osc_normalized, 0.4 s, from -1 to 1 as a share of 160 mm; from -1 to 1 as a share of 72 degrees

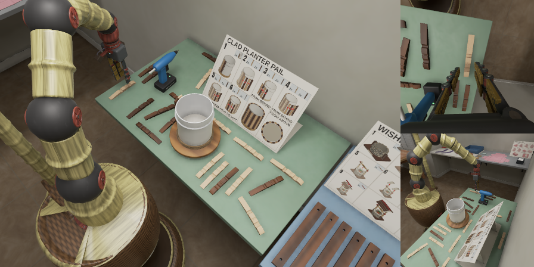R 447 413 77, 1 0 -100, -18 98 0, 40. Base. Camera 23 -472 1001, 40 38 -83, 69 -72 0

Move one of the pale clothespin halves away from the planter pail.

[-0.039, 0.011, -0.110, 0.001, 0.006, -0.094, 0.39, 0.000, 0.000, 0.000]
